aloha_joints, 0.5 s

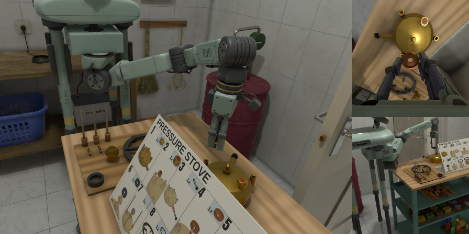R joints -56 109 79 67 75 108 -56, 780 200 182, -1 -1 -100, 65 -76 0, 41. Torso joints 606. Base. Camera 1225 -196 563, -76 43 -49, 46 89 7
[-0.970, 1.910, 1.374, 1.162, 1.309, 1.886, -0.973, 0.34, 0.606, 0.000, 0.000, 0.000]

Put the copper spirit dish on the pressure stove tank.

[-0.875, 1.870, 1.440, 0.989, 1.389, 1.836, -0.828, 0.26, 0.606, 0.000, 0.000, 0.000]
